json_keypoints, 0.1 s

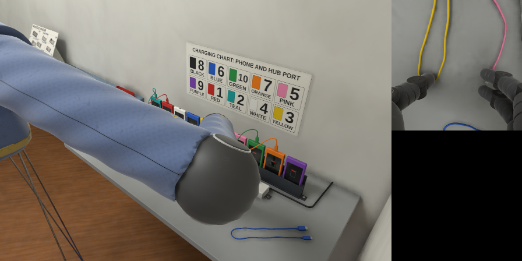R 595 -473 882, 21 -5 -98, 95 -24 22, 72, tips 0 -47 177, 15 47 178, -15 47 178. Base. Camera 39 -950 1661, 58 61 -54, 73 -69 1
{"arm": {"points": [570.0, -466.6, 999.4, 551.8, -461.9, 872.4, 638.4, -484.1, 892.2], "thumb": [0.0, -47.1, 176.7], "index": [15.2, 46.9, 178.1], "middle": [-15.2, 47.1, 177.8]}, "base": [0.0, 0.0, 0.000]}

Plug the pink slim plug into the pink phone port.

{"arm": {"points": [558.0, -488.8, 995.5, 539.1, -484.6, 867.8, 629.5, -507.0, 889.5], "thumb": [0.0, -51.8, 177.5], "index": [15.2, 46.8, 178.2], "middle": [-15.2, 47.0, 178.3]}}
